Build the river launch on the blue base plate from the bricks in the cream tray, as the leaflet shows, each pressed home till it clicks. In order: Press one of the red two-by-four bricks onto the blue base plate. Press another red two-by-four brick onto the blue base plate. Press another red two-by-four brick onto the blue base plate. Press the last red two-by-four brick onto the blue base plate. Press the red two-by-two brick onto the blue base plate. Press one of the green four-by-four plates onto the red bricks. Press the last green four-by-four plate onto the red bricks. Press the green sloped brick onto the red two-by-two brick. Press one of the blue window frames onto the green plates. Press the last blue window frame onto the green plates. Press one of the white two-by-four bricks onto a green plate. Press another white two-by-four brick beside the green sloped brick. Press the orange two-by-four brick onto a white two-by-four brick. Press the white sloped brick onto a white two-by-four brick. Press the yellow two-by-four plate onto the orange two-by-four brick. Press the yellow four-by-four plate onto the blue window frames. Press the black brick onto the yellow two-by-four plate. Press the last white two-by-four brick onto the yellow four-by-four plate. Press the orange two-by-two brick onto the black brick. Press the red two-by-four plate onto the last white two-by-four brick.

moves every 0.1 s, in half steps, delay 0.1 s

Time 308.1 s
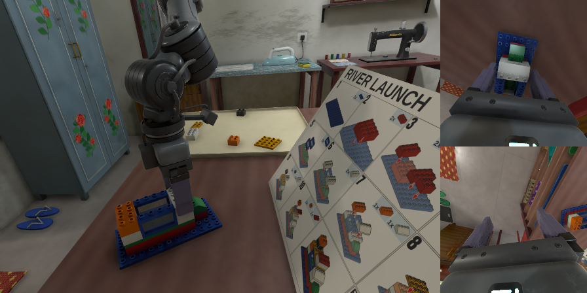C526 R378534347500600500593500536094e320482416 L473568343500600500544500410071e476479421

L497442522502504500500
L498444548500508500500
L496460578500512500504e461518566
L496484596500516500500e451518586
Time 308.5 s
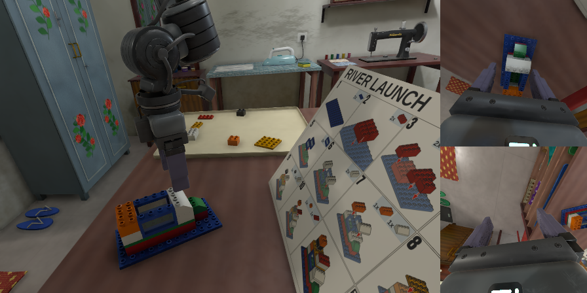C526 R378534346500600500593500536094e320482416 L473557348500600500541500409071e472481427

L494502606502518500500e455510601
L496512610502518500500e486496607
L496514608500518500500
L496516608500518500500
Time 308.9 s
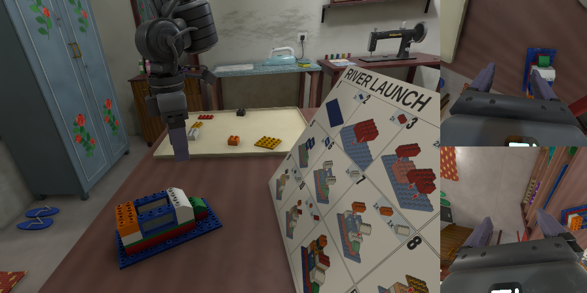C526 R378534347500600500593500536094e320481416 L472556370500600500529500404075e465483448

L494518608500516500500
L494518606500516500500
L494518606500518500500
L494516606500518502500
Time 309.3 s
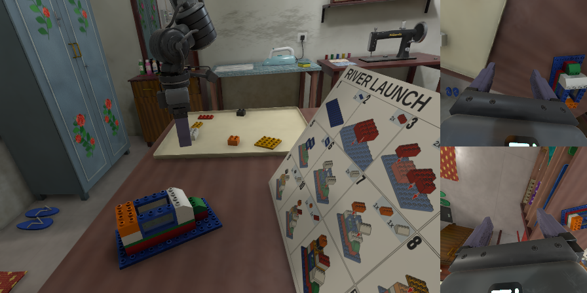C526 R378534347500600500593500536094e320481416 L471559394500600500516500401075e476473471

L494516606500518502500
L496516608500518500500
L496516606500518500500
L496516606500516500500
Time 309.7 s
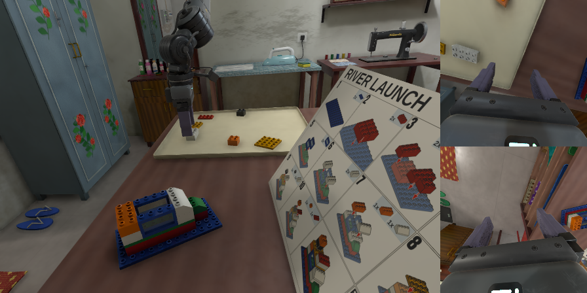C526 R378534347500600500593500536094e320481416 L470563418500600500502500400075e488457487

L494516606500516500500
L494518606500518500500e518446531
L496518606500518500500
L494518606500518500500
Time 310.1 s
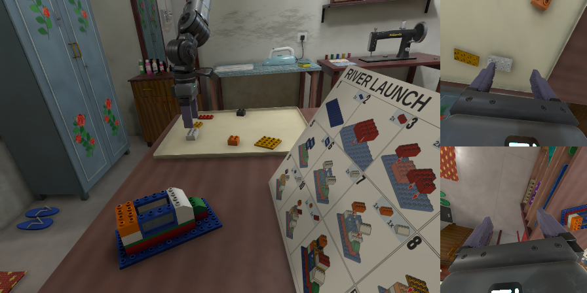C526 R378534347500600500593500536094e320481416 L469567441500600500489500401075e494444495

L497518602500516500500
L496518592500514500500
L496518576500512498500e508490499
L498518550500508500500e507500495
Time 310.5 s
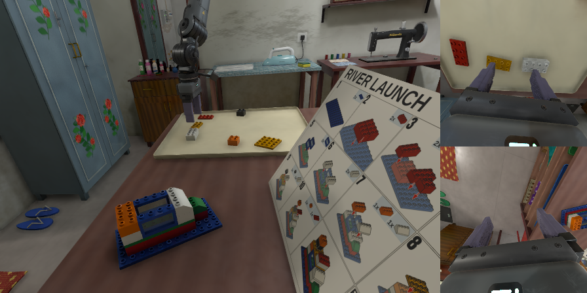C526 R378534347500600500593500536094e320481416 L468571464500600500476500403075e496436498

L501516526500504500500e498506498
L498510512500502500500
L498506504
hold
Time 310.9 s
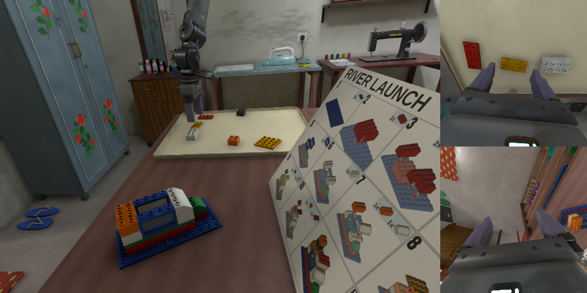C526 R378534347500600500593500536094e320481416 L468574471500600500472500404075e496437498

hold
hold
L500514498
L498530500
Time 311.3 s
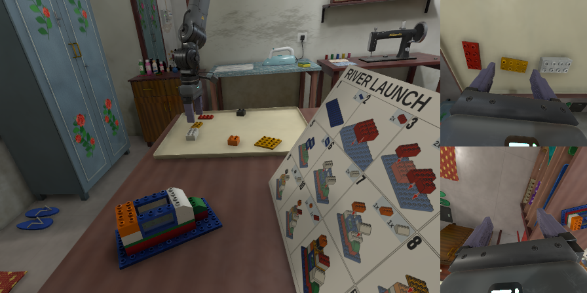C526 R378534347500600500593500536094e320481416 L468575471500600500472500404075e496437498

L498536500
L500532500
L502520498
L500510500
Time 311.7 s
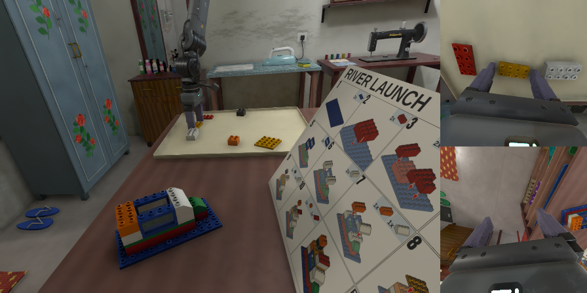C526 R378534347500600500593500536094e320481415 L468582471500600500472500404075e492443497

hold
hold
L500500500500500500476
hold
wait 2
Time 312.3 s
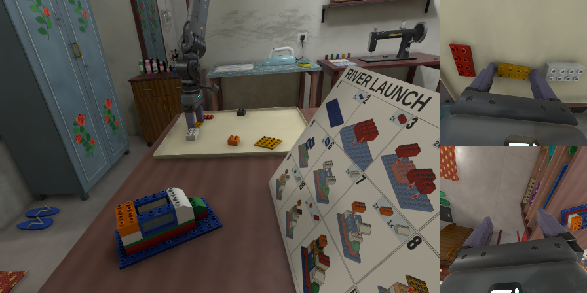C526 R378534347500600500593500536094e320481416 L468583471500600500472500404075e491444497

hold
hold
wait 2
L500488500
L500476498
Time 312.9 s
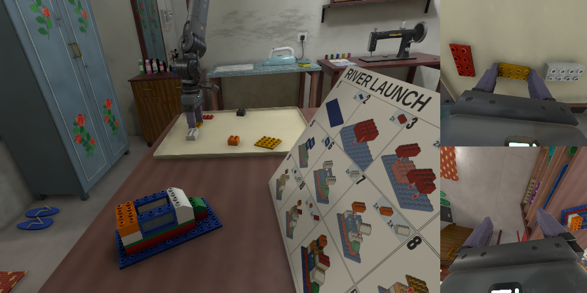C526 R378534347500600500593500536094e320481416 L468582471500600500472500404063e492443497

L500462486500498500500
L498452469500494500500
L494456441500490500500
L491466416500488500500
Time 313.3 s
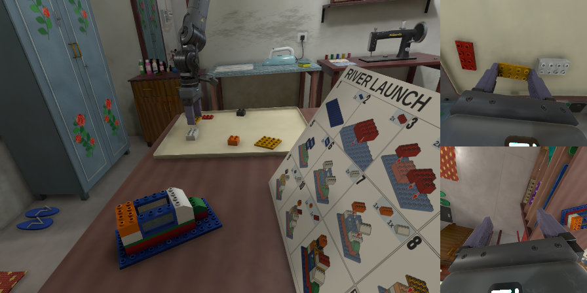C526 R378534347500600500593500536094e320481416 L467575468500600500474500403063e496439497

L489476400500486500500
L487484396500484500500
L487490396500484500500e474548487
L487492396500484500500
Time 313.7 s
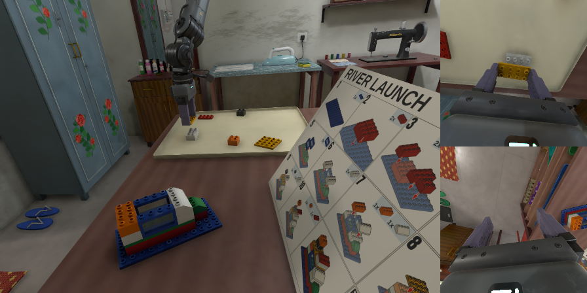C526 R378534347500600500593500536094e320481415 L465569447500600500484500401063e496443494

L487492398500484500500
L489492396500484500500
L489492396500486500500
L489492396500486500500
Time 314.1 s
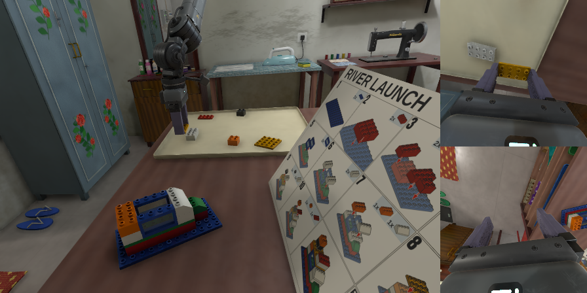C526 R378534347500600500593500536094e320482415 L462567425500600500497500400063e488455489

L487492398500484500500
L487492396500484500500
L487492396500484500500e432562435
L489492396500484500500
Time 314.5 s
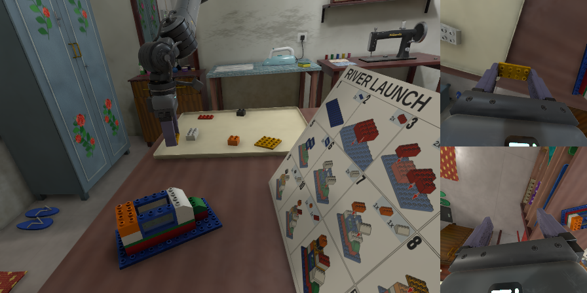C526 R378534347500600500593500536094e320482415 L459565402500600500508500400063e477470477

L487492398500484500500
L489490396500484500500
L489490396500484500500
L489492396500484500500
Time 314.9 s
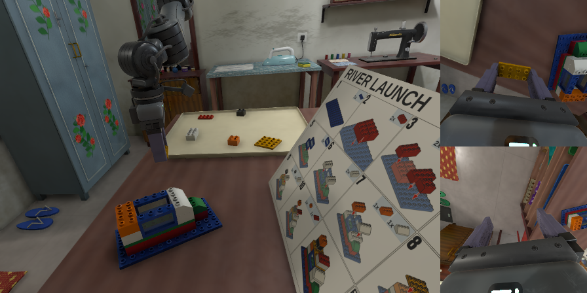C526 R378534347500600500593500536094e320481415 L457563379500600500521500402063e464481460

L489492396500484500500
L489490396498484500500
L489492398498484498500
L489494400500486498500
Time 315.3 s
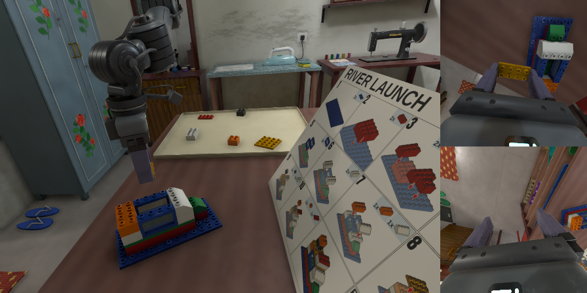C526 R378534347500600500593500536094e320481415 L454561355500600500533500405063e458485439

L489496410500488500500
L491500426498488500500
L496506453498492500500
L497508473500496500500
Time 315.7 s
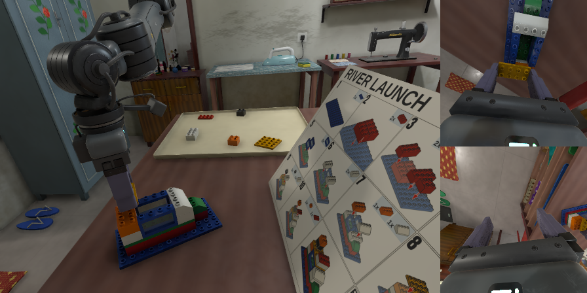C526 R378534346500600500593500536094e320481415 L452561336500600500542500409063e458483420

L500508488
L501508496
L500506502
L500504502
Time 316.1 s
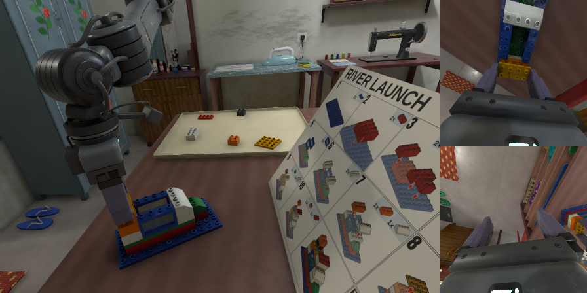C526 R378534347500600500593500536094e320481415 L451562332500600500544500410063e459482416

hold
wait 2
L500500500
L500502500
L500506500
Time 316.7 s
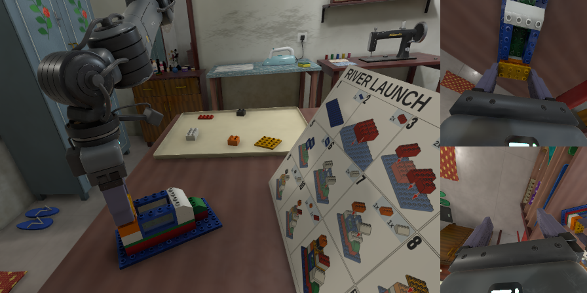C526 R378534347500600500593500536094e320481416 L451563332500600500544500410063e459482416

L500510500
L500510500
L500508500
L498510502
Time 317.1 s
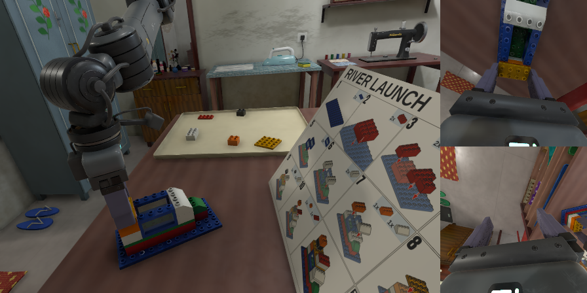C526 R378534347500600500593500536094e320481416 L451565332500600501544500410063e459482415

L496516503
L495524505
L495530507
hold
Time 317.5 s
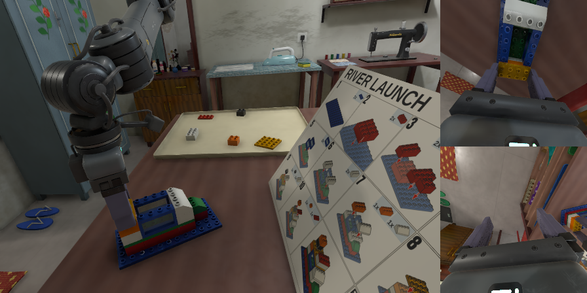C526 R378534347500600500593500536094e320481416 L451566332501600500544500410063e459481415

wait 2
L498512504
L500502500500500502510
L500500500500500502509
hold
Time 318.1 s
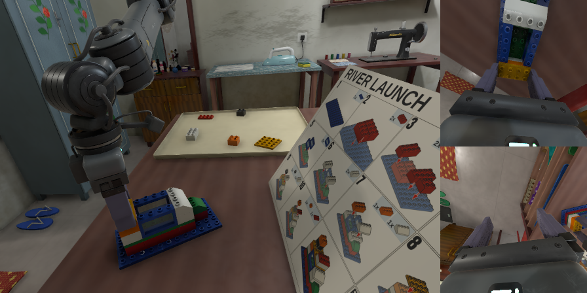C526 R378534347500600500593500536094e320482415 L451566332500600500544500410063e460482415

hold
L500498500
L500490500
L502480502
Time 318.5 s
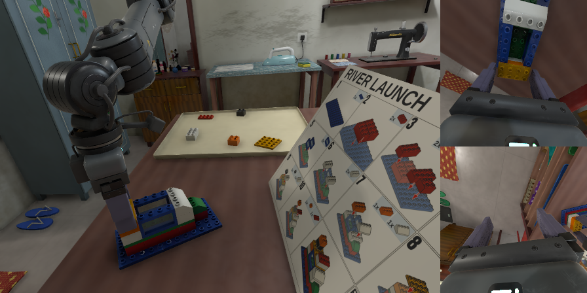C526 R378534347500600500593500536094e320481416 L451566332500600500544500410072e460482415

L512468516500498500500
L528464534500494500500
L547476556500490500500
L561490572500488500503
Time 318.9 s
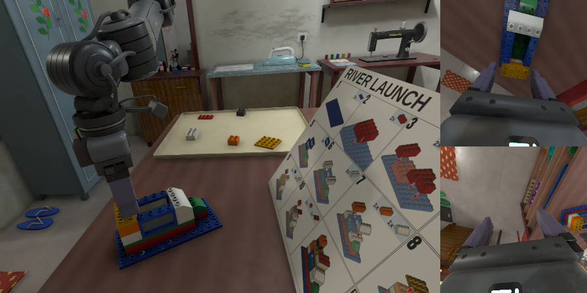C526 R378534346500600500593500536094e320481416 L454560336500600500545500411072e458483421

L568504581502488500500
L568510581502488500500
L568512579500488500500
L568514579500488498500
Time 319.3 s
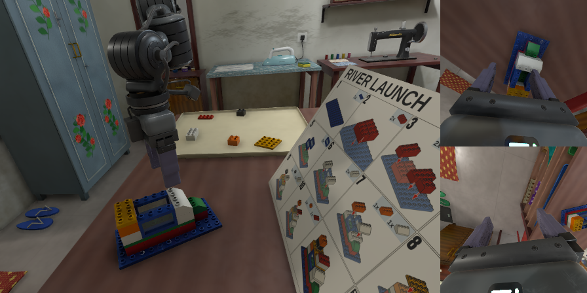C526 R378534347500600500593500536094e320481416 L469559352499600500553501415072e458485436

L568516581500488498500
L566514579500488500500
L568514579500488500500e492494545
L568514579500488500500
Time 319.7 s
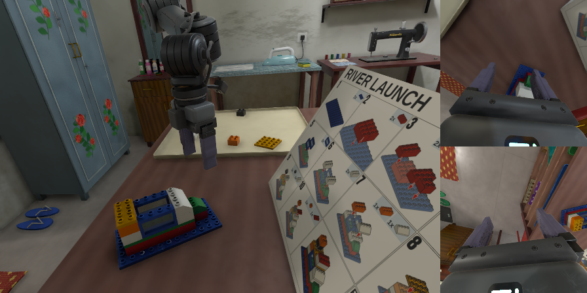C526 R378534347500600500593500536094e320481416 L484562370500600500561500421075e458484449

L566514581500488500500
L568512581500488500500
L568514579500488500500
L568514579502486500500
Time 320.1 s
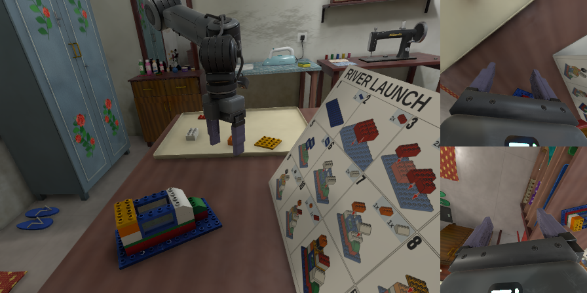C526 R378534347500600500593500536094e320481416 L499565388500600500568500427075e458482457

L568514579502486498500
L568512579500488498500
L566514581500488500500
L565516577500488500500
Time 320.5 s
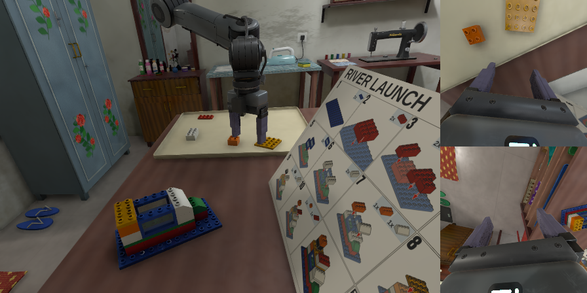C526 R378534347500600500593500536094e320481416 L514568405500600500575500434075e462480463

L558516568500490500500e525490513
L549516557500492500500e521492509
L531516538500494500500
L518514520
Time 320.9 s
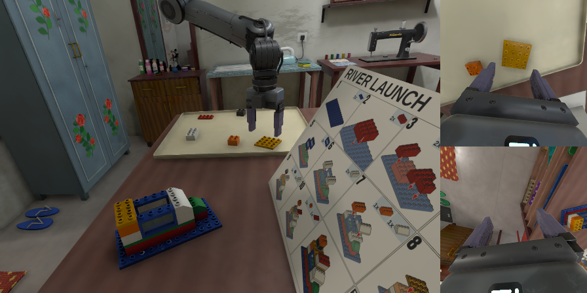C526 R378534347500600500593500536094e320481416 L527572421499600500580500440075e468478466

L507510507
L502506500
hold
hold
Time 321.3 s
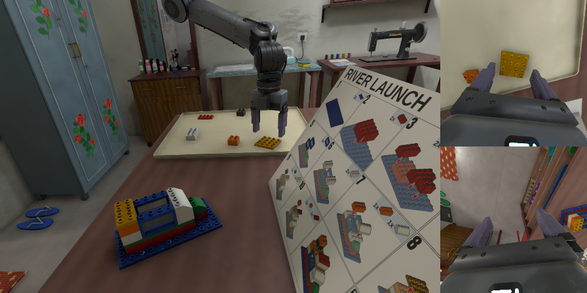C526 R378534347500600500593500536094e320481416 L529574423500600500581500441075e470477467

hold
L498514500
L498530500500498500500
L498534498
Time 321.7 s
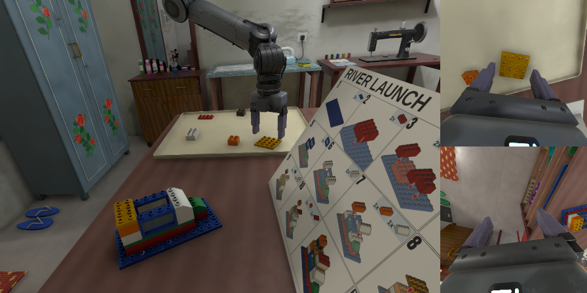C526 R378534347500600500593500536094e320481416 L529577423499600500581500441075e470477466

L500532498
L500522500
L500510500
hold
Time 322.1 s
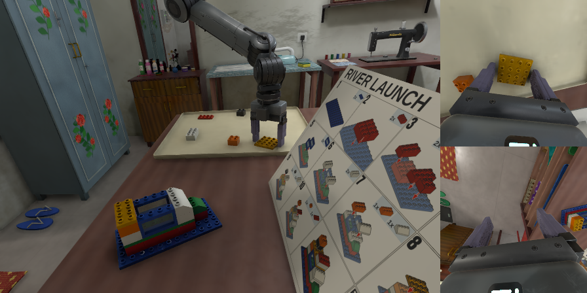C526 R378534347500600500593500536094e320481416 L529582423500600500581500442075e472477465

L500500500
L500500500500500500477
hold
L500500500
hold
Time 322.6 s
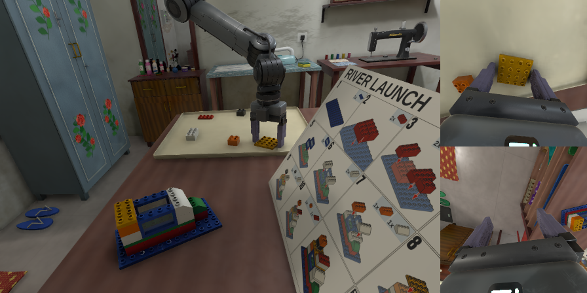C526 R378534347500600500593500536094e320481416 L529583423500600500581500442069e472477464

hold
hold
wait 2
L500490500
L498478498
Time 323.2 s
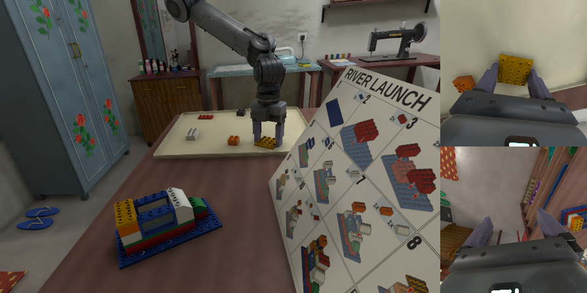C526 R378534347500600500593500536094e320481416 L529582423500600500581500442063e472477464

L491472489500502500500
L479470475500504500500
L462470451500508500500
L446474431500512500500
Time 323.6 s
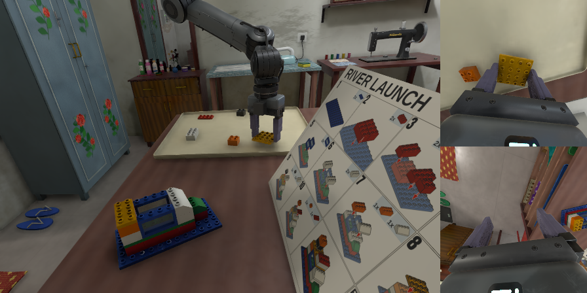C526 R378534347500600500593500536094e320481416 L526576419500600500580500440063e469478466

L440476418500512500500e469514478
L434478415500514500500e469516472
L435480413500514500500
L434482415500514500500
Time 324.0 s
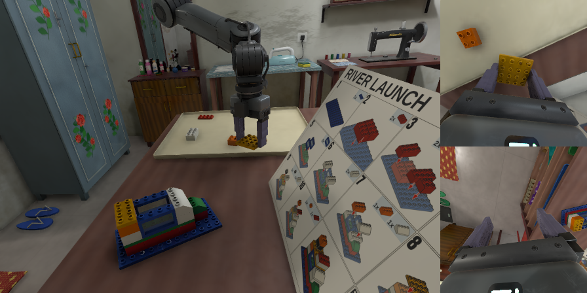C526 R378534347500600500593500536094e320481415 L512571401500600500573500432063e463480462

L434482415500514500500
L434480415500514502500
L434480415500514502500
L434480415500514500500
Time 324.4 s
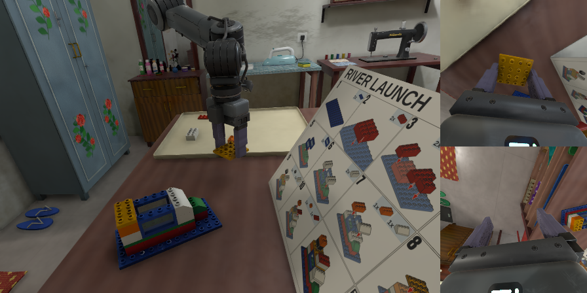C526 R378534347500600500593500536094e320482415 L497566382500600500566500425063e460483455

L434482415500514500500
L434482415500514500500
L434480415500514500500
L436480415500514502500
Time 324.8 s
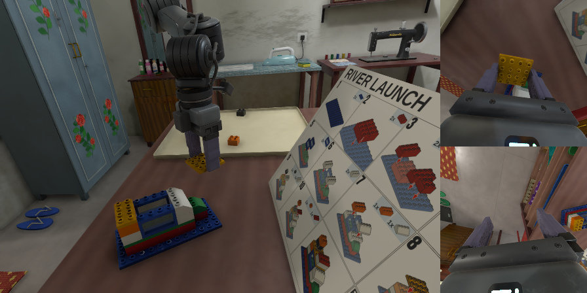C526 R378534347500600500593500536094e320482415 L483562363500600500557500418063e459484445

L436482415500514502500
L434486417498514500500
L441494426498512500500
L452502437500510500500
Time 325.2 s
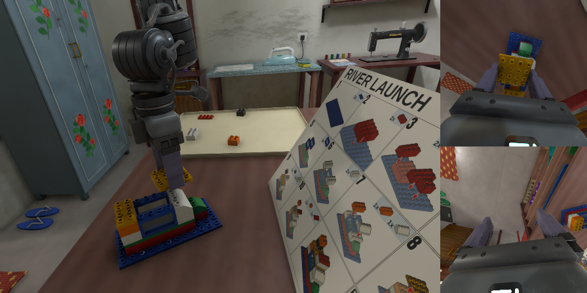C526 R378534347500600500593500536094e320481415 L468559345500600500548500412063e459484431

L469510458500506500500
L484516480
L495514495
L500508500
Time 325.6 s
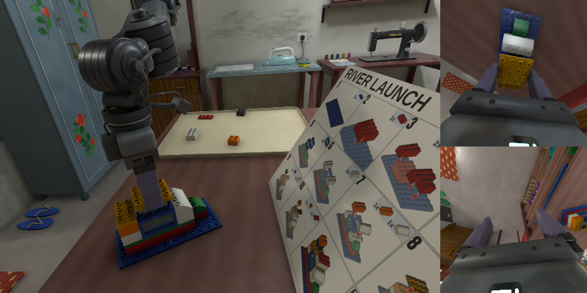C526 R378534347500600500593500536094e320482416 L462561337500600500545500411063e461483422

L500504500500502500500
L500504500
hold
hold
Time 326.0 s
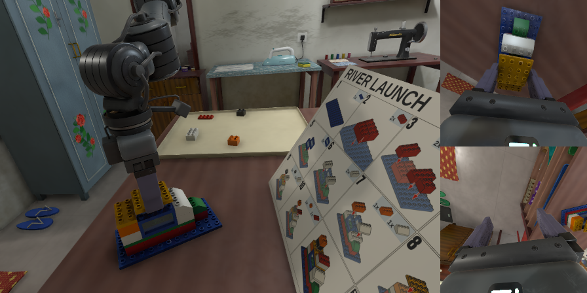C526 R378534347500600500593500536094e320481416 L462562337500600500544500410063e461483422

hold
L500504500
L498510500
L498510500
L500508498
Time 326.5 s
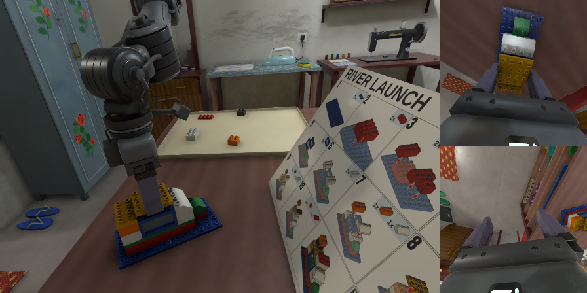C526 R378534347500600500593500536094e320481416 L462564337500600500544500410063e461483421

L500506500
L500504500
L498504500
L500506500
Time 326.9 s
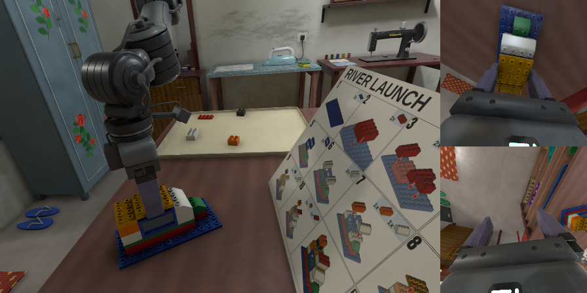C526 R378534347500600500593500536094e320481416 L462565337500600500544500410063e462483421

L498510502
L497516506
L495522507
L495528509
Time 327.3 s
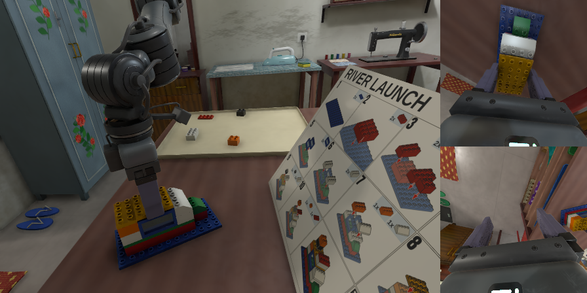C526 R378534347500600500593500536094e320481416 L462565337500600500544500410063e462482421

L495528509
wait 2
L498512504
L500502502502500500510
L500500500502500500509
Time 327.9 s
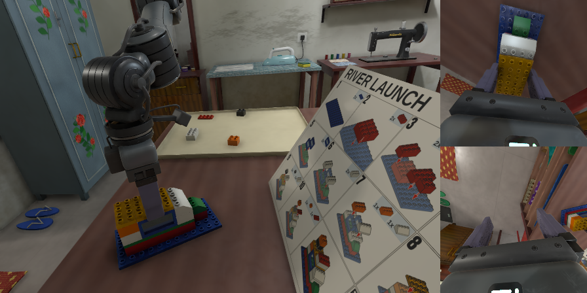C526 R378534347500600500593500536094e320482415 L462566337500600500544500410063e462482421

hold
hold
hold
L500500500500500500500
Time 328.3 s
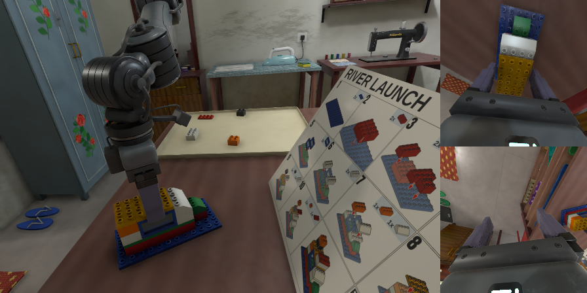C526 R378534347500600500593500536094e320482416 L462566337500600500544500410072e462482420

L500498500
L500490500
L501480504
L505468521500496500500
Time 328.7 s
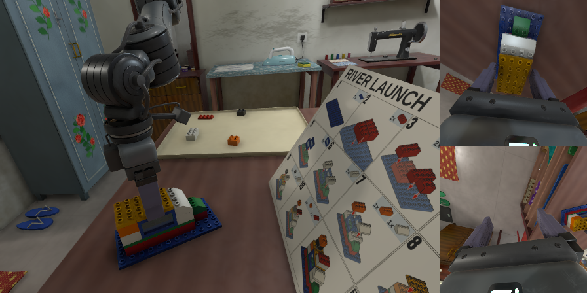C526 R378534347500600500593500536094e320482416 L462564337500600500544500410072e462482420

L513464542500494500500
L521474569500492500500
L529486590500488500472
L531498601500486500500
